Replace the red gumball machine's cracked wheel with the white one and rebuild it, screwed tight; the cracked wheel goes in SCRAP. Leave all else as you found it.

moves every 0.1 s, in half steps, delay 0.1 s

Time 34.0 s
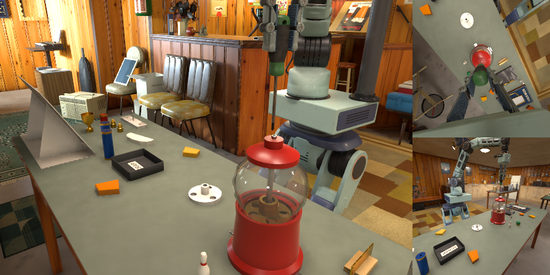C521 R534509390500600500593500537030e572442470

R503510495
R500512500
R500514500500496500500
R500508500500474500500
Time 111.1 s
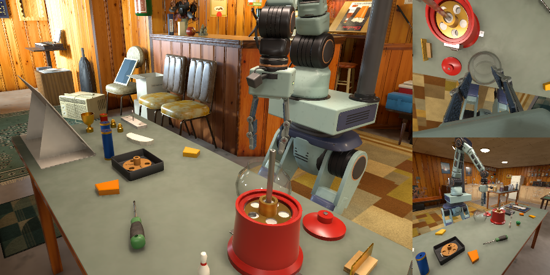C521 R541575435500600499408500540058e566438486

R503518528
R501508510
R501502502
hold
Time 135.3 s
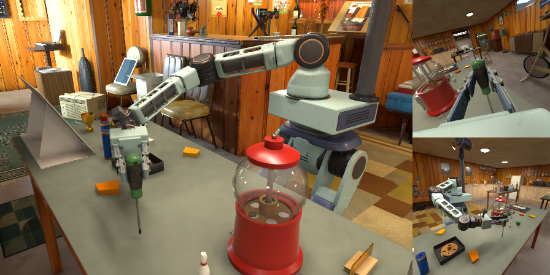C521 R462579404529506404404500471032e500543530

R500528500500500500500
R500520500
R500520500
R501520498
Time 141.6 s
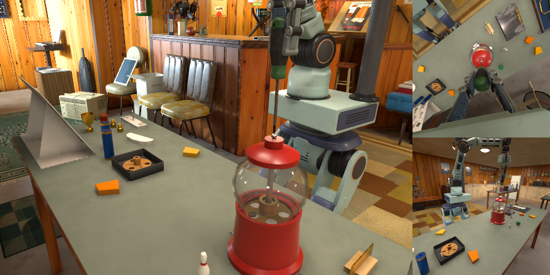C521 R535510390500600500537500407030e546447477

R500510500500504500500
R500508500500526500500
R499510498500554500500
R499510496500580500500
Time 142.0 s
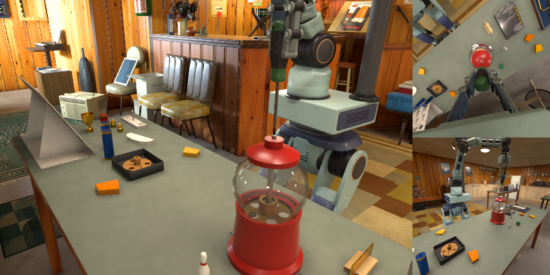C521 R535510390500600499523499403030e547447477

R499510496502600499500
R499510496502612499500
R499510498501612502500e517494495
R501508498501614502500
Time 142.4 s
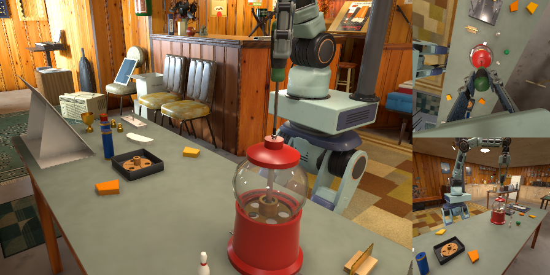C521 R535510390500600500450500413030e551445476

R499508496500614500500
R497508497500614500500
R497508497500612500500
R497508497500612500500
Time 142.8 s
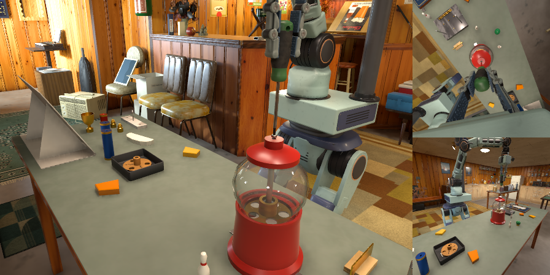C521 R535511389500600500402500480030e555444474

R499508498500612500500
R499508498498614501500
R498508499498612501500
R497508497499614498500
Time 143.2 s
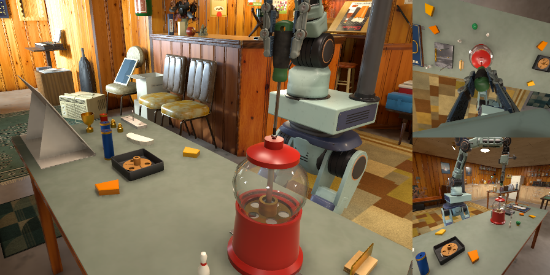C521 R534511389499600500420500560030e559443473

R497508497499614498500
R499508498498614501500
R500508500498614501500
R500506500498612501500
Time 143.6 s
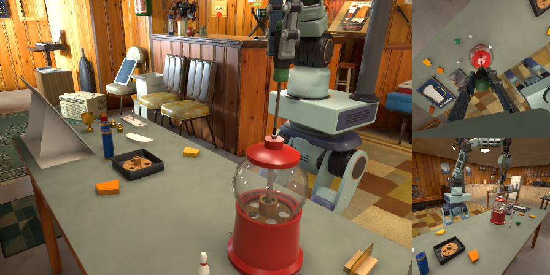C521 R534511389500600501492499600030e562443472

R499506498498614501500
R500506500498612501500
R500506500498610501500
R499506498498592501500
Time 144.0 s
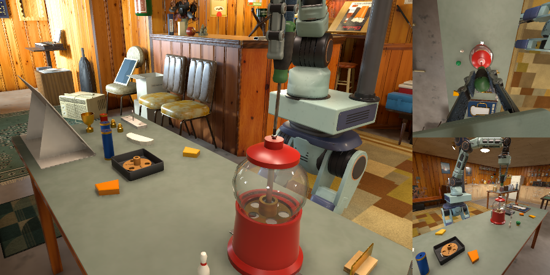C521 R534511390500600501569499572030e565443472

R499506498498570501500e503498503
R499506498499538502500
R499506498498514501500
hold
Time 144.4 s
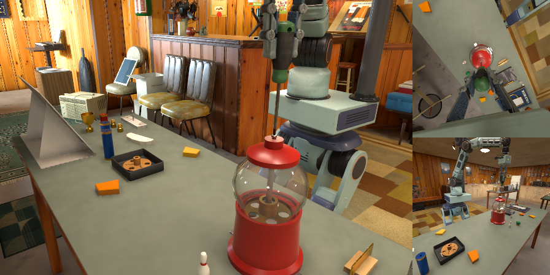C521 R534511390500600501593500537030e565442472

hold
R498496499498496501500
R498488499498490501500
R498484499499472502500
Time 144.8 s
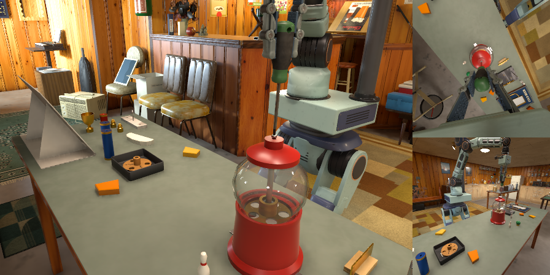C521 R534511390501600501592499539030e565443472

R500486500499450502500
R501492498500424500500
R501498498502402499500
R501502498502392499500
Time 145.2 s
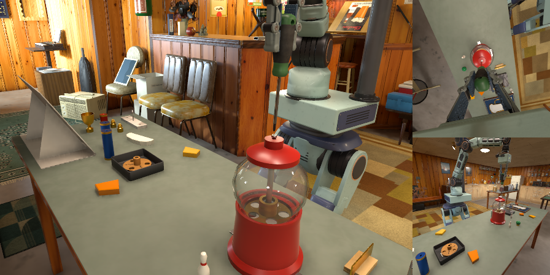C521 R534508390500600500566500576030e564443472

R503500497500390500500
R503498497500388500500
R504500499500390500500
R504500499500388500500
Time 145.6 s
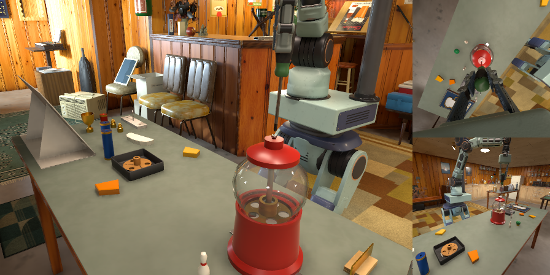C521 R535508389500600500487500599030e562443473

R504500499500388500500
R504500499502388499500e480504503
R504502501502390499500
R504500501502388499500
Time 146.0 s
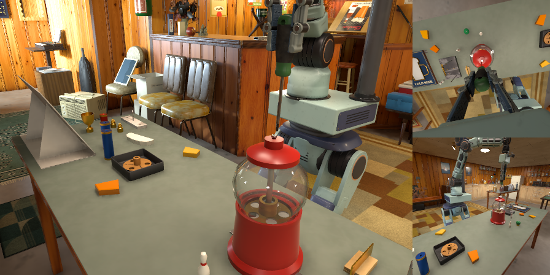C521 R535508389500600500417500556030e558443474

R507500502500390500500
R505500503500390500500
R503500503500390500500
R503500503502388499500
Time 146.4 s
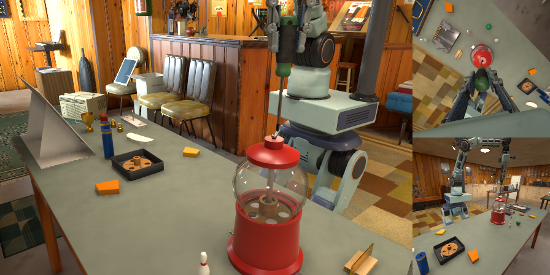C521 R536508389500600500403500475030e556444475

R503500503502390499500
R503500503500388500500e477508508
R501500504500388500500
R499498504499388498500
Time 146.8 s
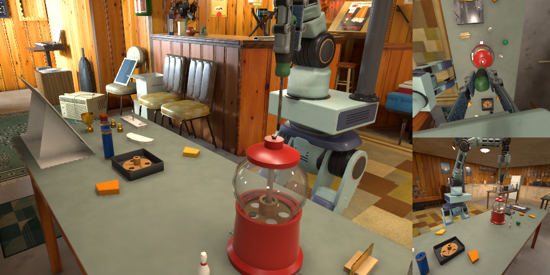C521 R537508390500600500455500411030e551445477

R501500504501392498500
R501500504500408500500
R501500502500432500500
R500500500500464500500
